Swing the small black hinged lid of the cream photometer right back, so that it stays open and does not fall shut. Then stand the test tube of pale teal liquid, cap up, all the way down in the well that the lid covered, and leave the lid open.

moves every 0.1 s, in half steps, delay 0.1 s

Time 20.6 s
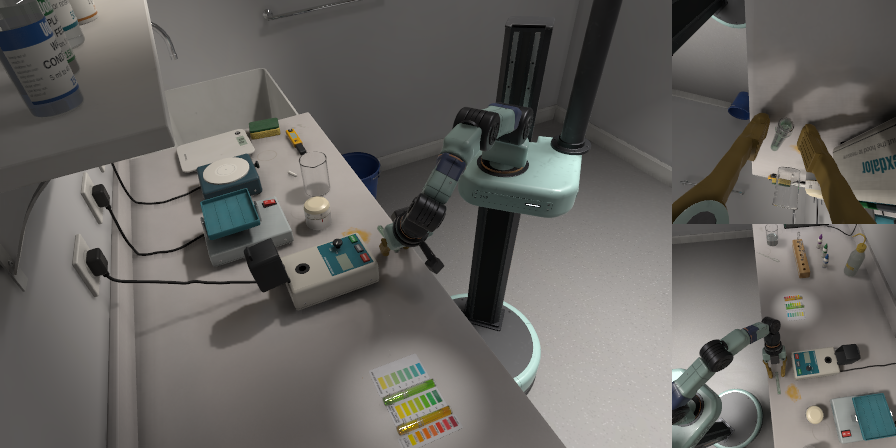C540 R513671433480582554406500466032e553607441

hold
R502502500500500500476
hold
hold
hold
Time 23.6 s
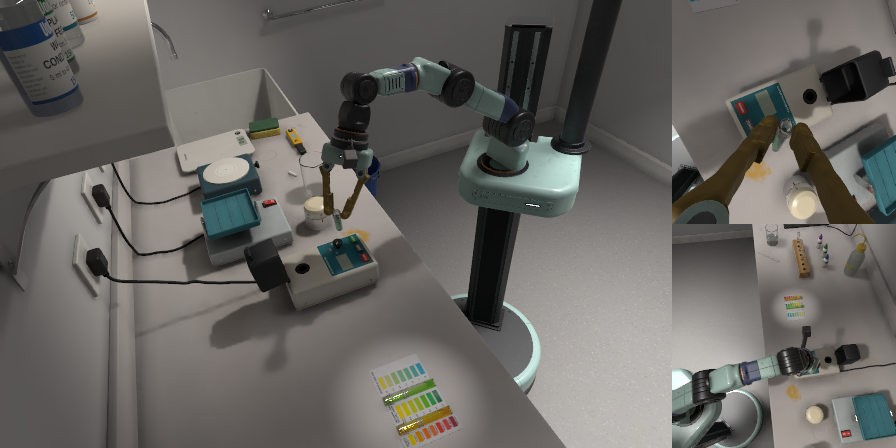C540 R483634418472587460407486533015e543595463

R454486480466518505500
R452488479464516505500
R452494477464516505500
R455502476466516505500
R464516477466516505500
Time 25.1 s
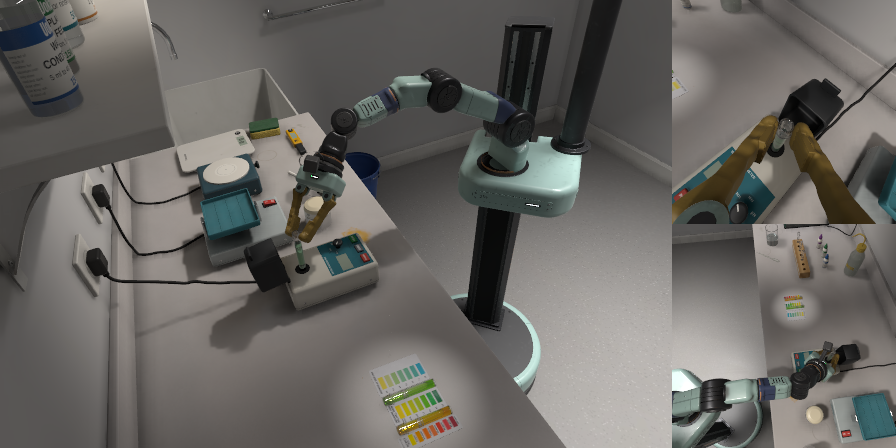C540 R466639409456560433418502557015e540599466

R498504500498500500500
R498506500
R500508500
R500512502
R500512500
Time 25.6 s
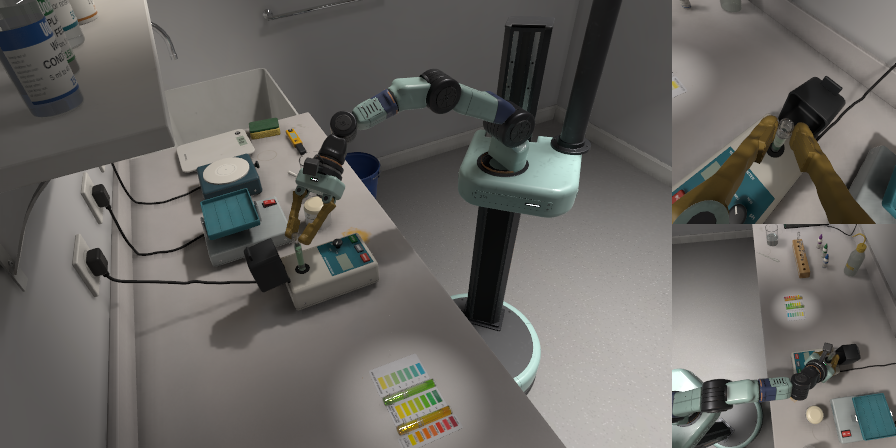C540 R466641409456559433417502556015e539599466

R500510500
R500510500
R500512500
R500512500
R500512500
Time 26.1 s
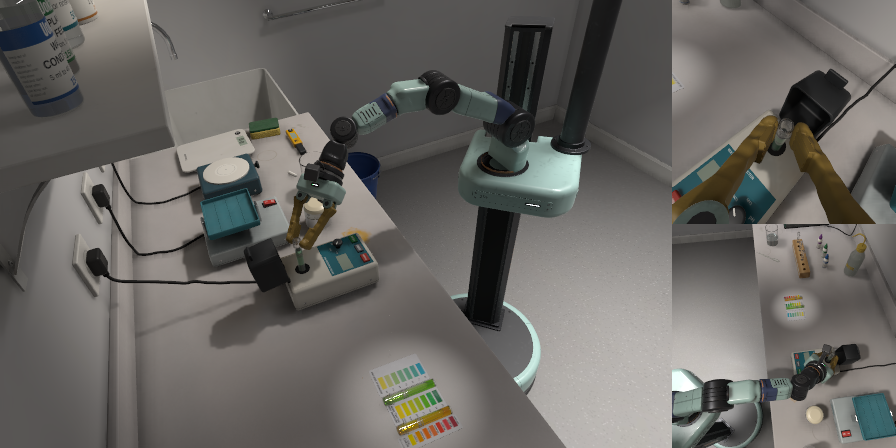C540 R466644409456559433418502556015e539600466

R500512500
R500512500
R500510500
R500510500
R502510500
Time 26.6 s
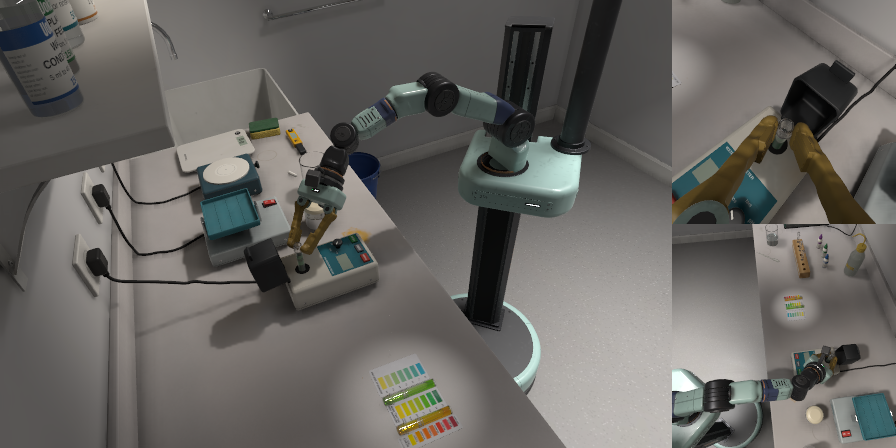C540 R465647409456559433418502556015e538601466

R502512500
R500512500
R500510500
R500510502
R500512502
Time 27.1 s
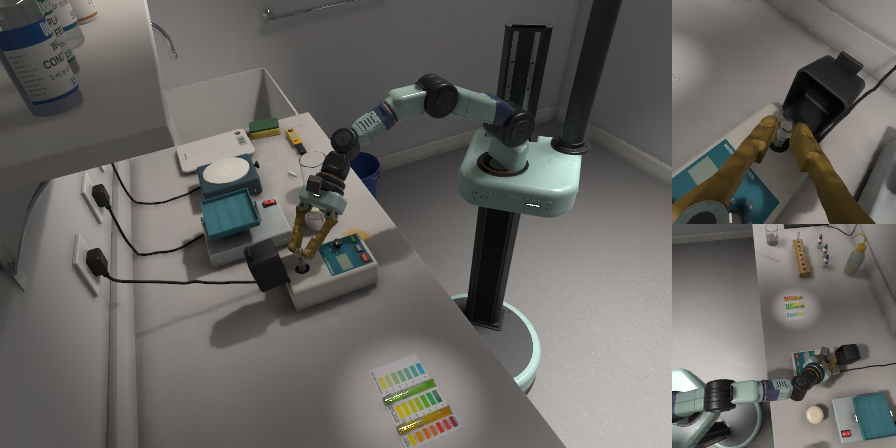C540 R466650409456559433418502557015e538601466

R500512500
R500512500
R500500500
hold
hold
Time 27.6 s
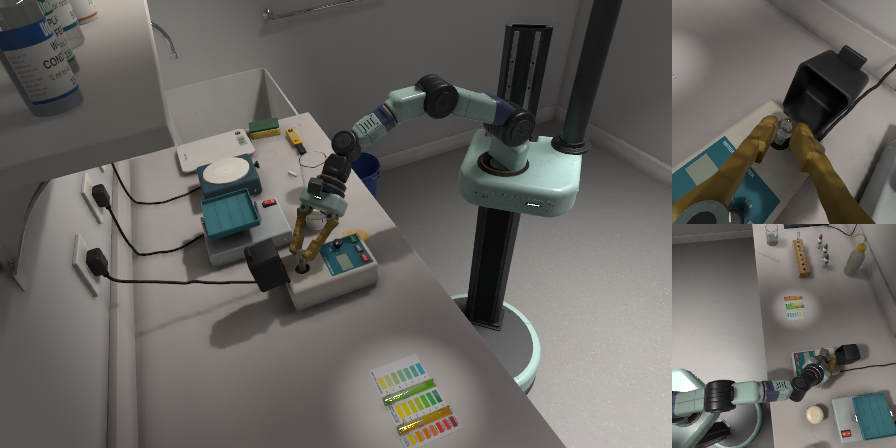C540 R466651409456559433418502557015e538602465

hold
hold
hold
R500500500500500500518
hold
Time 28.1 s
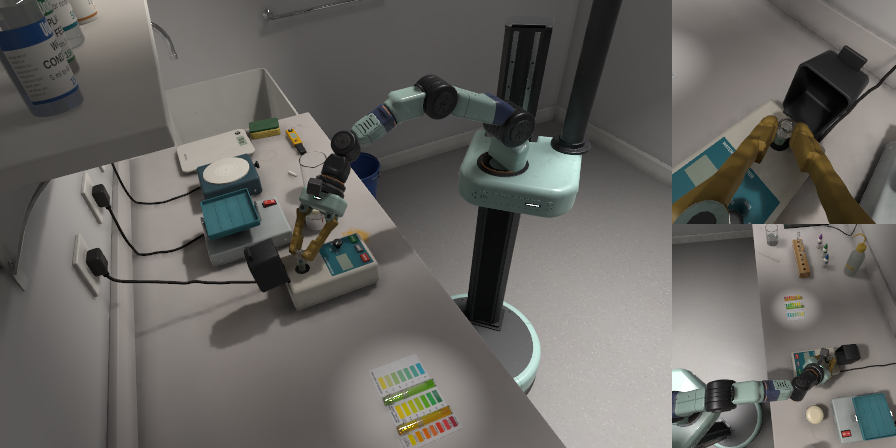C540 R466651409456559433418502556015e538602465

hold
hold
hold
R505496506
R512488517500500500518
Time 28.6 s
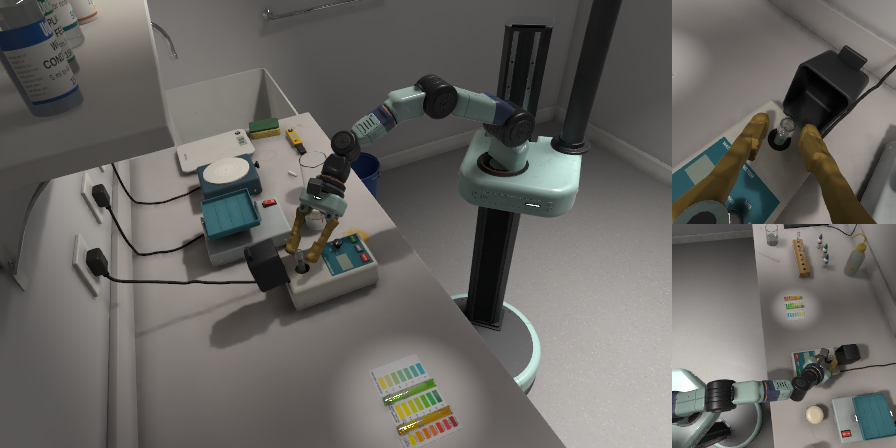C540 R466651410456560433418502556033e538601466

R521470532502500500500
R531448547504500498540
R537430555508498497538
R538420557510496499500
R528438541508498499500
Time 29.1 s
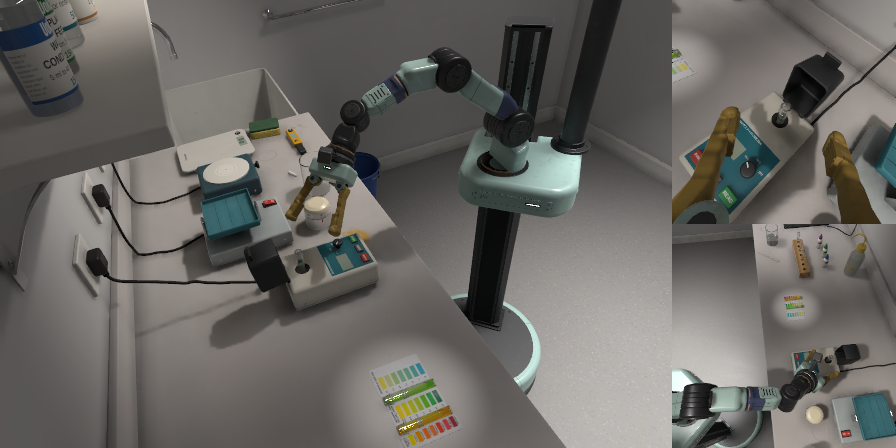C540 R474636422457563435417500556089e548588472

R512472519
R500494504502498498500
hold
hold
hold
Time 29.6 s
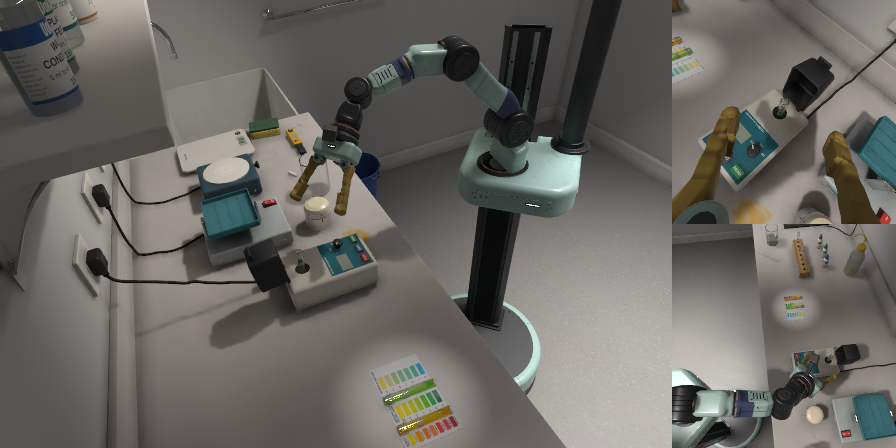C540 R475632424458564436416500555089e549586474

hold
hold
hold
hold
hold
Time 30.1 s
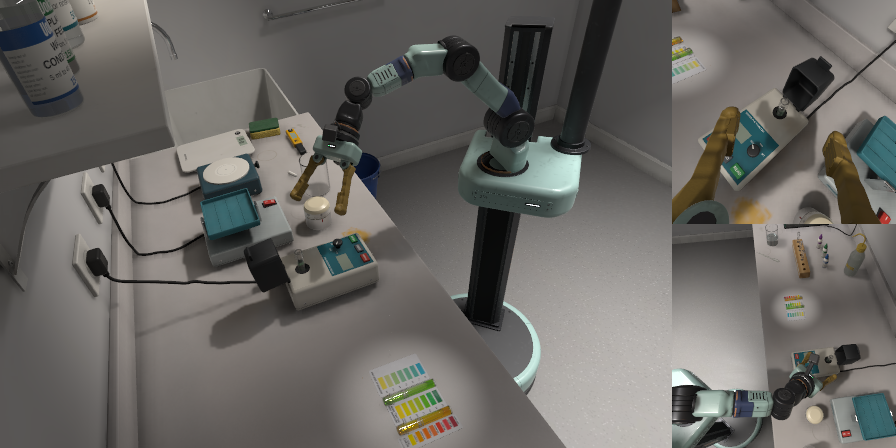C540 R475632424458564436416500555089e549586474

hold
hold
hold
hold
hold
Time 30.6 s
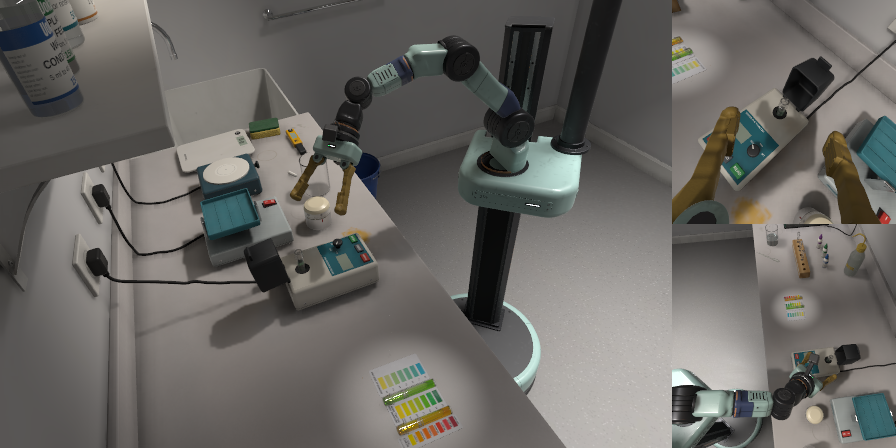C540 R475632424458564436416500555089e549586474

hold
hold
hold
hold
hold
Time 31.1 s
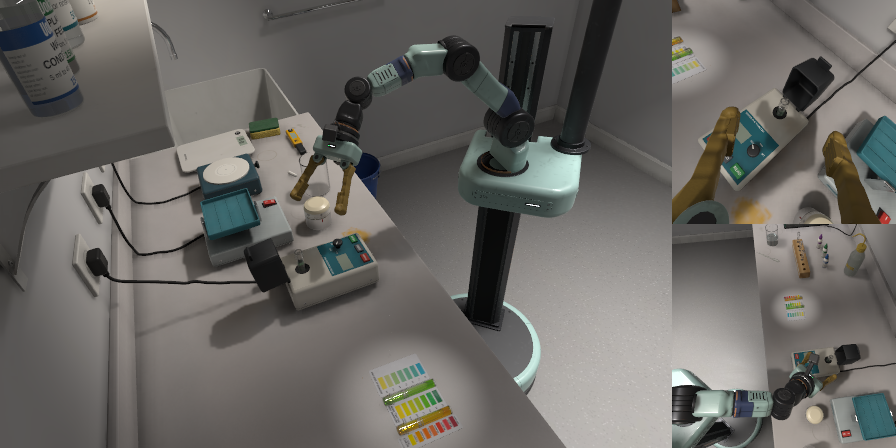C540 R475632424458564436416500555089e549586474

done
